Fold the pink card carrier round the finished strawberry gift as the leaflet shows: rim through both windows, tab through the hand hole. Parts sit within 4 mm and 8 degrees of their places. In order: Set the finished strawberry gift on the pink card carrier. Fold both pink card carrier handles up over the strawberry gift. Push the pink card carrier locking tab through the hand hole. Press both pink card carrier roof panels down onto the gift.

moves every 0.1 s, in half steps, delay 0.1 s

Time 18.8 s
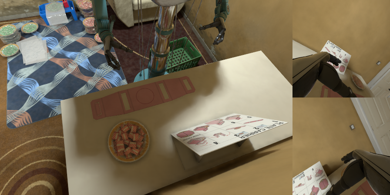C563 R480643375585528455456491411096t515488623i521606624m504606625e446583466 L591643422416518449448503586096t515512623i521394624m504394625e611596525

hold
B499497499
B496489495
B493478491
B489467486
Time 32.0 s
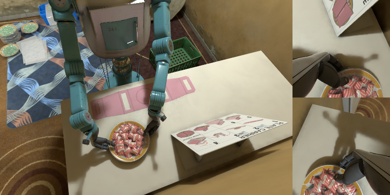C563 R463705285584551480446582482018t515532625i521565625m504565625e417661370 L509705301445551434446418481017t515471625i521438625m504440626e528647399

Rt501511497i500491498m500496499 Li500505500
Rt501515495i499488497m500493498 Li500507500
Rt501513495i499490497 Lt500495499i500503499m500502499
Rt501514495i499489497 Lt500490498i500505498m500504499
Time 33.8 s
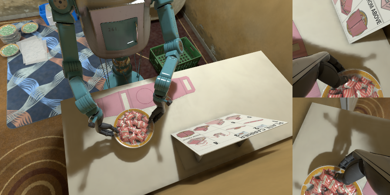C563 R470697303583551480445582482013t516535624i521563626m504564625e409670379 L516697319445551433446418482011t516467624i520442626m504441626e547662415

R534500596e487530544 L538500597
R536500596e483522537 L538500597
R536500596e491522537 L538500597
R534500596 L536500596
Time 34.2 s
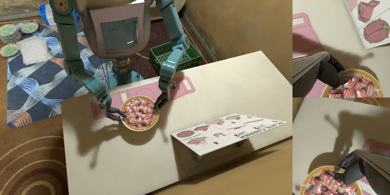C563 R477697324584551480446582482013t516535624i521563626m504564625e406677388 L524697339445551433446418482011t516467624i521442626m504441626e560668433

R533500593 L536502596
R529502586 L530506588
R519508577 L521510577
R506514562 L508514563
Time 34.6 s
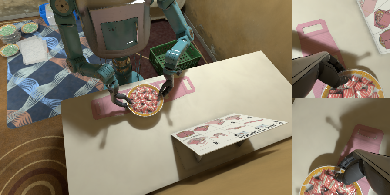C563 R484697343584551480446582482013t516535624i521563626m504564625e407682398 L531697359445550433446418482011t516467624i521442626m504441626e569669451

R498518549 L500518550
R494516534e481506521 L496516534e497506532
R494510519 L496510520e487512521
R496504507 L498506508e489510509
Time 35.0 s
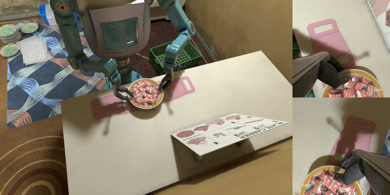C563 R485700355584551480446582482013t516535623i521563626m504564625e405685406 L531701370445550433446418482011t516467624i521442626m504441626e571669462

R497502503
hold
hold
R500500500t499511497 L499500502
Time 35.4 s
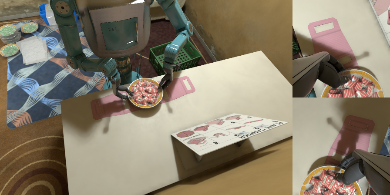C563 R484701356584551480446582482013t516535623i521563626m504564625e404685407 L531701371445550433446418482011t516467624i521442626m504441626e570671464

R500504500 L501504502m500508496
R500510500 L501510502
R499514502 L501514502501500498500
R499512502 L501512502
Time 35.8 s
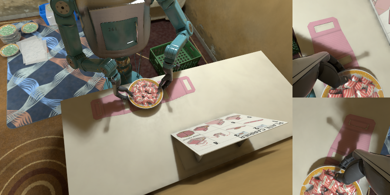C563 R484703356584551480446582482013t515535624i521563626m504564625e404685407 L531703371445551433446418482011t516467624i521442625m504441626e570671464

R499508502 L501506502
L502502501501500498500
hold
hold
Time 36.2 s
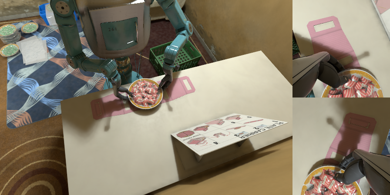C563 R484704356584551480446582482013t516535624i521562625m504563625e403685408 L531704372445551434446418482011t516468624i521442625m504441625e569671465

R500500500t498508497i500492497m500495498 L500500500t499490497i500508497m500506497
Rt499503499i500497499m500498499 Lt500497499i500503499m500502499
Rt500499500i500501500m500501500 Lt500501500i500499500m500499500
Rt500499500i500502500m500502500 Lt500501500i500499500m500498500
Rt500498500i500502500m500502500 Lt500502500i500498500m500498500
Rt500497500i500502500m500503500 Lt500503500i500498500m500497500
Rt500495500i500504500m500504500 Lt500506500i500493500m500493500
Ri500503500m500502500 Lt499511500i500488500m500488500
Rt500496500 Lt499510500i500487500m500488500
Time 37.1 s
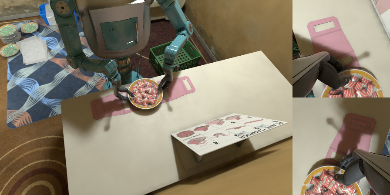C563 R484704356584551480446582482021t516531624i521566625m504567625e403685408 L531704372445551434446418482019t516472624i521438626m504437626e569671465

Lt499506500
hold
Rt500499500
R498500499i500499500 Lm500497500
R492498498 L508500502
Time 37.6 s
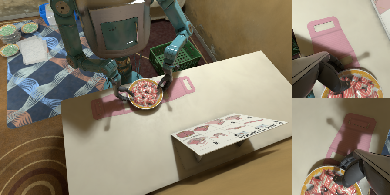C563 R484704356584551480446582482026t515527624i521568625m504568625e403685408 L531704371446551434445418482040t515481624i521425626m504427625e569671465

R483498495 L517498505
R468496488 L532496512m500496500
R453494484 L545494516500502500500
R436490483501496504500e451490490 L558492523505506497500
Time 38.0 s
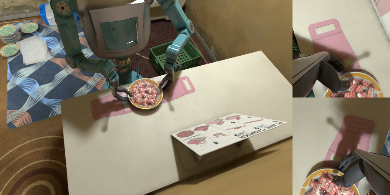C563 R481704355584551480445582482026t515527624i521567625m504568625e400685408 L535704373446551434446418481040t515481624i521425626m504426625e571670467

R422486483504494507500e441484482 L565488528510508495500
R408482481507490512500 L571484534515512490500m500500501
R399480482508486517500 L575480537520516487500m500502500
R394476483507484519500 L576480539522520488500m500502500
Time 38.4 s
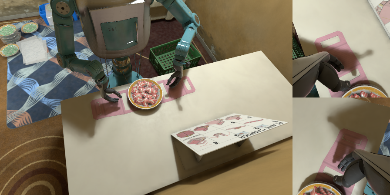C563 R464701351581556485442579481026t515527624i521567625m504568625e389682405 L548702379444558441441422479042t515481624i521425626m504423625e580661471

R394476483508484517500 L578480540522520488500
R396480484508484517500e419448472 L578484540523518486500
R399484482509484517500e405426463 L580490540525518487500
R406490480509486517500e414420466 L580506539524518490500
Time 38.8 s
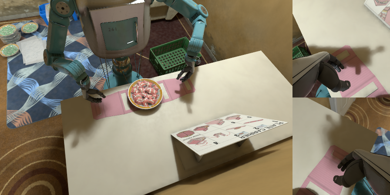C563 R442697348575566497435573478026t515527624i521567625m504568625e373674400 L565698388443572459431432476041t515481624i521425626m504425625e587649473

R418496480510486515500e441438480 L578518534523518492500
R442502485507490511500 L561520526518514495500
R465502490506494508500 L539514516512508495500
R485502495 L519508508
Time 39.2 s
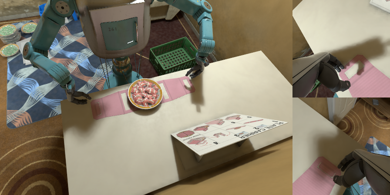C563 R424696345567574509429567476026t515527624i521567625m504568625e359661396 L580701396444580478424440475041t515481624i521425626m504425625e590644473

L506502502502500499500
hold
L500500500
hold
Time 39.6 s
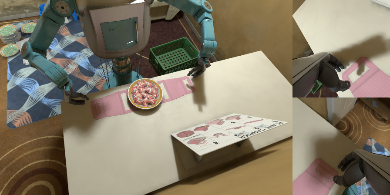C563 R422696344565575511428566477026t515527624i521567625m504568625e359660395 L583702397444581481423441474041t515481624i521425626m504425625e590644473

hold
Rt504501501i501505501
Rt528514497i502525500m500514504
Rt547534485i503547493m500542503
Rt546551468i505565475m500570488
Rt521559457i504550474m501566476
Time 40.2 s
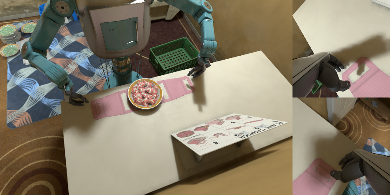C563 R422696344565575511428566477034t542538622i523591626m504583630e359660395 L583702397444581481423441474041t515481624i521425626m504425625e590644473

R498500499t495550461i502526482m501541478
Rt489528477i501508492
Rt492509494i499499502m500502498
Rt498493506i494478517m499479513
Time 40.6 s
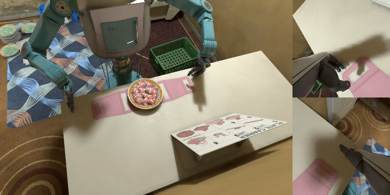C563 R422696344565575510428566477028t562601575i526639602m505649607e359660395 L583702397444581481423441474041t515481624i521425626m504425625e590644473

Rt493479513i490445527m499432516
Rt483465512i493422521m501403485
Rt470456502i497431506m502420458
Rt471462494i500458497m503461456
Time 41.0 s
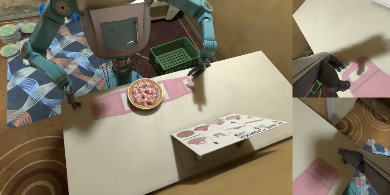C563 R422696344565575511428566477000t552584587i517591628m503582623e359660395 L583702397444581481423441474041t515481624i521425626m504425625e590644473

Ri500484497m501491477
Rt489488496i500496499m500498492
Ri501496499m500500494
R502516501t497497499i501496499 L500504500
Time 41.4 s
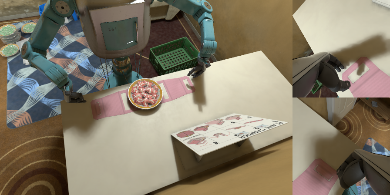C563 R422696344565575510428566477000t524547582i517551625m506543578e359660395 L583702397444581481423441474041t515481624i521425626m504425625e590644473

R502544501501498498500i500499500 L498512499
R502562501501500496500 L496518499
R502566501502500494500 L496520499
R504556501 L496522499
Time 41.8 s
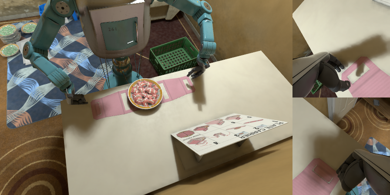C563 R422704344566574511429567477000t521544581i517548625m506544574e359662398 L582704397444581481423441474041t515481624i521425626m504425625e590645473

R503538503 L496520499
R506518502 L494514498
R508506502 L492506498
R510502503i500501500 L488506497
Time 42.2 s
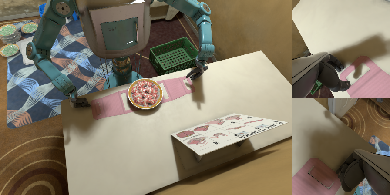C563 R423712345567573512431568477000t521544581i517547624m506544574e361665400 L582707397445581481423442474040t515481624i521426625m504425625e589646472

R513502504m500500501 L487504496
R512500503 L487502496
R509498505501500498500i499502501 L490500497
R509494505501500496500i500501500 L494496498499500504500i499499500
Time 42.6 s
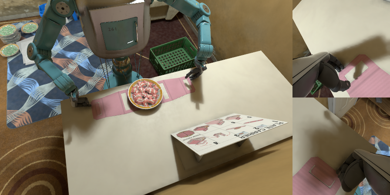C563 R424712345567573511430567477000t521544581i517547624m506543574e362666400 L580707396445582481423442474041t515481624i521426626m504424625e589647472

R507488504502500492500i500501500 L496490499498500508500m500502501
R507482504503500488500i500501500 L496482499497500512500m500504500
R508476502504500487500i500499500 L494474498496500513500
R512474503504500487500 L490472497495500515500i501501500m501508499
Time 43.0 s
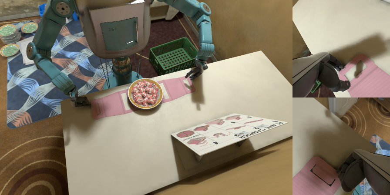C563 R425709345570570512433571478000t521544581i517549625m506544575e361665400 L580705396442579481425439475043t515481624i520424626m504420626e589646472

R515474505504498487500 L488474497494500515500m501509499
R515480506505498489500 L487478496494500513500m501511498
R515486506505500491500i501495498 L487484496497500512500m500511498
R507494504i501495498 L493494496m500511498
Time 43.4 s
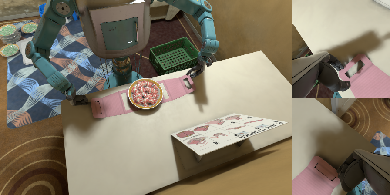C563 R426704346575565514438576479000t521544581i517552626m506544575e360664400 L579699396436574478430433476043t515481624i521425626m504421626e590643474

R494502498500498500500 L506504502499500502500
R484512491498498506500i500498499 L514516508501500496500m500508499
R482522482497500510500i500498499 L518524516503500490500m500499500
R488528484494500513500 L510530515504500487500m500495501
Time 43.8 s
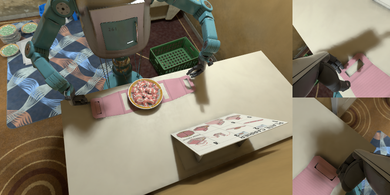C563 R425704345575564515439576479000t521544581i518547624m506544575e359664400 L580700397436573478430432477037t515481624i521426626m504431624e590643474

R498532493494500515500i500499500 L500534506505500483500m500494501
R502524499496500513500 L496528501504500487500
R502512501498500508500 L498514499502500492500
Ri500501501
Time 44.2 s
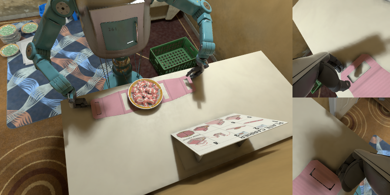C563 R423710343569572512432569477000t521544581i518545623m506544575e361665399 L581706398444580481424440475040t515481624i521426626m504426625e590645474

Ri500502501
Ri500502501
hold
R502502501 L498502499
R505506504500502500500 L496504499
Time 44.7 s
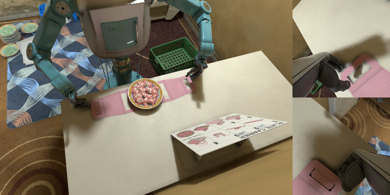C563 R423711343568573512431568476000t521544581i518547624m506544575e361665399 L581707399444581481423441474040t515481624i521426626m504426625e589645474

R509506505 L494506498
R511504505 L492504498499500502500
R512498503501500498500 L490500497499500504500
R510494503502500494500 L490494497498500506500
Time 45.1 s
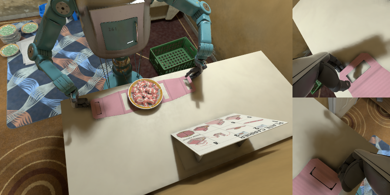C563 R425712344568573511431568477000t521544581i518548625m506544575e362666399 L580707398444581481424441475040t515481624i521426626m504426625e589646474

R508488502503500488500 L492486498497500512500
R506484502505500485500 L496480499495500515500
R506480502506500481500 L498476499495500517500
R508476502508500481500 L497474497492500519500e508480509
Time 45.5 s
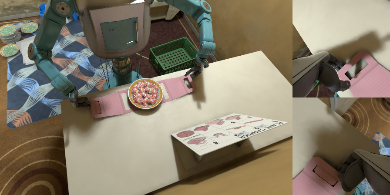C563 R427709344574566513437575479000t521544581i518548625m506544575e362666400 L578704398437575479429434476040t515481624i521425626m504426625e589645475

R509472505506500485500 L492470498493500517500
R513462504503498488500 L487462496493496510500
R519450506 L481452494492494506500
R521440506501500498500 L476444495493492502500
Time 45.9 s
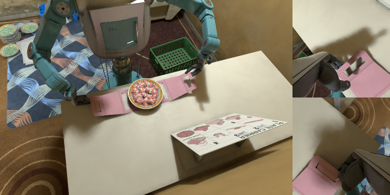C563 R430701345580558516445582482000t521544581i518548625m506544575e361666400 L576696397431567474436426479040t515481624i521425626m504425625e591641477

R522438509 L473440494494492500500
R526436510501500498500e507488471 L469438491493492502500
R536432513501500496500i499500500e503478463 L464438489493494504500
R544430515502502494500e502474459 L456436487494496505500
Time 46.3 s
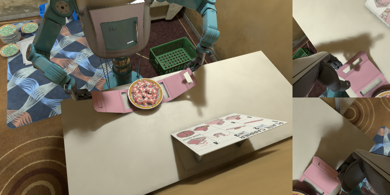C563 R435688347581557515446582482000t521544581i518548625m506544575e362664395 L570684395432565466438424479040t515481624i521425626m504425625e593635479

R547430516500502492500e503470455 L451434483494496505500
R553434518501502490500e517480457 L447438482496498507500
R559438520503502488500e525484457 L443444481497500512500
R567444522506500487500e533488458 L441450480496500513500
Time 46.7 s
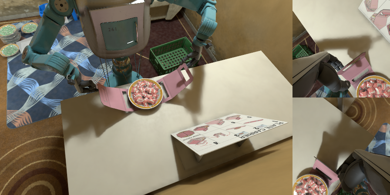C563 R446673351584552514450585483000t521544581i517548625m506544575e364658386 L559670391430561463442421480040t515481624i521425626m504425625e593636475

R568450522506498485500i500499500e542498463 L437454479495502515500
R572460524506496485500 L434458476494504519500
R576470525506496485500 L432466476496504522500
R580478526506494487500 L430474475496504522500
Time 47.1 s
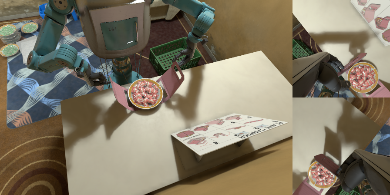C563 R461663356589543517459590487000t521544581i517548624m506544575e373658378 L545660387423551462451414484040t515481624i521425626m504425625e592641465

R582486526506494487500i500499500 L426482474495506524500
R580496526507494492500 L426490474496508522500
R577506523506494495500 L430500475497506518500
R569512521502492499500i500501500 L438510477498506512500
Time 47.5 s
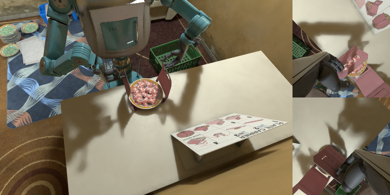C563 R479661362591536523466593489000t521544581i517546624m506544575e388661373 L530656381414538464464407488040t515481624i521425626m504425625e588648455

R559518520501492502500 L447520482500506506500
R547520516501494502500 L456526485502506499500
R538518511501496502500i499502501 L469530486504506493500m499500501
R531516509499496502500 L476528491505504491500
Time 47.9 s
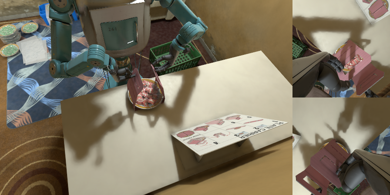C563 R491665365589536528465593489000t521543581i518545623m506544575e399663372 L519660378412536469466407489040t515481624i521425626m504426625e582653447

R525512507500498500500i499503501 L478522491505502489500
R521510506501500498500i499503501 L479516492503502490500m501500500
R517510505501500498500i499503501 L479516494502500494500
R517514505501500496500 L481516494500500500500
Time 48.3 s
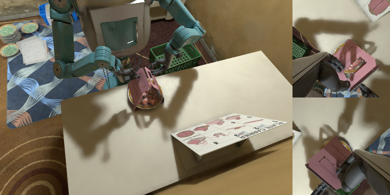C563 R496667367589536529466593489000t521544581i517548624m506544575e404664372 L514665376414542472460409487040t515481624i521426626m504426626e579655441

R519516508502500494500 L485516495498500508500m500500499
R519516508502500494500 L488516497497500512500i499499499
R519514506502500492500e511522520 L492512498496500513500i499498500
R519512506503500488500e510524524 L494510498494500513500
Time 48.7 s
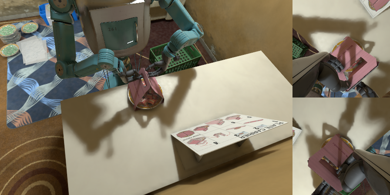C563 R500670368590533530469595489000t521544581i517548625m506544575e405666374 L511668375412537471465407488040t515481624i521426625m504426625e577657442

R521510506505500489500 L496510499496500513500
R523506507503500488500 L498508499497500512500
R523504507503500488500 L498508499497500512500
R521502508505500485500 L496510499496500513500
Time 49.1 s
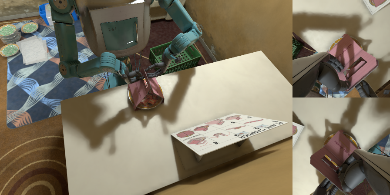C563 R504671370592524531477597492000t521544581i517548625m506544575e407670378 L510670375409528470473404491040t515481624i521425625m504426625e577660446

R519502508506500481500 L494510498495500515500
R515502505506500479500 L494512498495500515500i501499500
R512502503508502479500 L494512498496500513500
R508500502508502481500 L494510498497500512500
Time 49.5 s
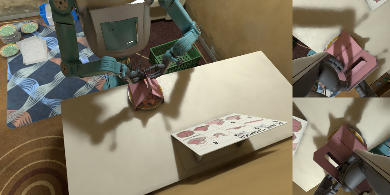C563 R507671371594510532490599496000t521544581i517549625m506544575e406673382 L510671375406518469483402494040t515481624i521426625m504426625e576663451

R506498502505500485500 L494508498496500507500t500500501
Ri500499500
R504496501501500496500i500498499m500500499 L496502499499500502500
Ri500497499 Li500497501
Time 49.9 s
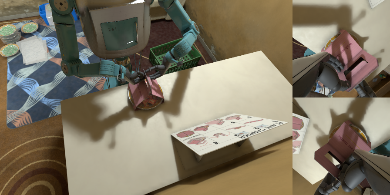C563 R508671371595502531498600499000t521544581i517551625m506544575e405676386 L509672375406513469488401496040t515482625i521426625m504426625e576664453

Ri500498499
R502498501i500497499
Ri500496499
R504500501501500496500 L494504498499500504500t500500499
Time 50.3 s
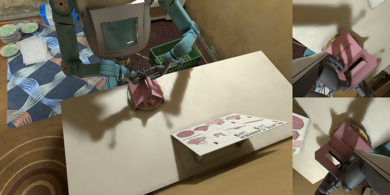C563 R508671371595501531499600500000t521544581i517550625m506544574e405676386 L509672375406513469488401496040t515481625i521426625m504426625e576664454

R506502502502500492500i501496499 L494508498498500508500i501496500
R508504502503500488500t500501500i501496499 L494512498497500510500
R508504502503500488500i501496499m501499499 L494514498497500512500i501496501
R508506502503500490500i500496499 L494514498497500510500t501499500
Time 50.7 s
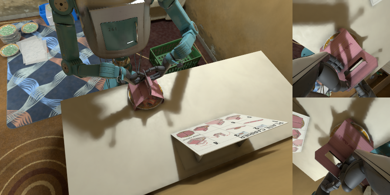C563 R509672371595496531504600502000t521544581i517549625m506544574e404677388 L509674374405507468493400498041t515482624i522424625m504427625e575665455

R508510502 L492510498i499502500m500497501
R506510502 L492510498
R505512504 L492510498m500495502
R505516504i500498499m499500501 L492512498t501498500i500501500m500494502
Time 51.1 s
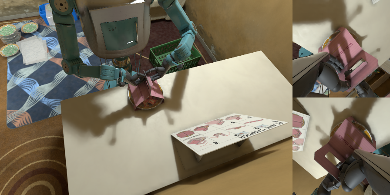C563 R509674371595492531507600502000t521544581i517546624m507543573e404678390 L509675374405504468496400499040t515482624i521425626m504430624e574667457

R505516504 L492512498m500492502
R506514502i499502501 Lm500491502
Ri499503501 L492506498t501497500m500490502
R506506502t501500500i499504501m499502502 Lm500490502
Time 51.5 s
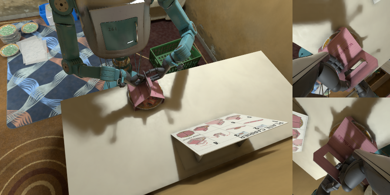C563 R509676371595493531507600502000t521544580i518545623m506542573e403679391 L509677374405504468496400499038t515481624i521425626m504429625e574667457

Lm500489502
Ri499504502
Ri499504502m500502502 Lm500490501
Ri499504501m500502502 Lt501501500m500490501
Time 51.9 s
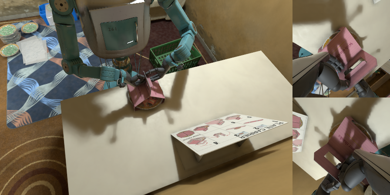C563 R509676371595493531506600502000t522544580i518546624m506543574e403679391 L509677374405504468496400499037t515479624i521425626m504427625e574667457

Rt499500500 Lt501502500m500490501
Ri500501500
R506502502499500502500i500502501m500502502 L494504498t501503501
R502504501498500506500i500502501 L496502499t500504501
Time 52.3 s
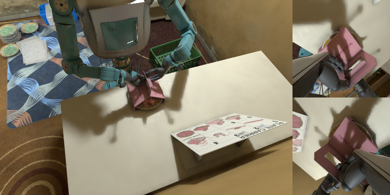C563 R509676371595494531506600502000t521544580i517547624m506543574e403679391 L509677374405504468496400499038t515479624i521425626m504426625e574667457

R494504498497500512500m500502502 L498500499m500490501
R486504498494500519500i500501500 L502498501
R477502493492500519500 L504498501t500504500
R470500489494500515500m500500499 L508498502501500496500t500501500
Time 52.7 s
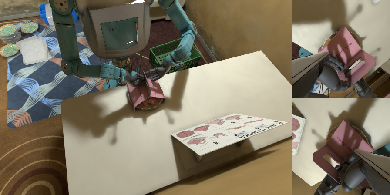C563 R507677371595504531496600499000t521544580i518548625m506545576e404677388 L509676374405504468497400499043t515482625i521425626m504422626e574667457

R460496486496500513500i500499500m500499499 L517494507502500492500t500499500m500495501
R451490483495502515500i500499500m500498499 L530486511503498488500m500498501
R439480482493504517500m500499499 L545478516503494484500m500505500
R429472479492508519500 L556474521504492478500m500508499
